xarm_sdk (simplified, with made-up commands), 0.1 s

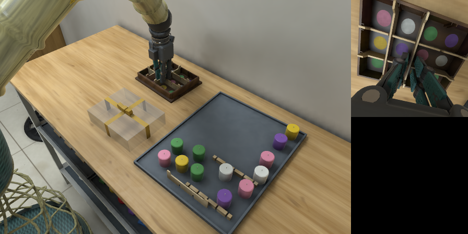R 773 -10 42, 0 0 -100, 14 -99 0, 16. Base. Camera 307 -778 675, 40 60 -69, 81 -58 -3
arm.set_servo_cartesian([773.5, -9.8, 42.1, 179.9, 0.2, 8.1])
arm.set_gripper_position(124)
base.move(0.0, 0.0, 0.0)

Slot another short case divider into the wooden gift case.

arm.set_servo_cartesian([773.4, -9.7, 42.2, 179.9, 0.1, 8.1])
arm.set_gripper_position(121)
base.move(0.2, 0.0, 0.0)
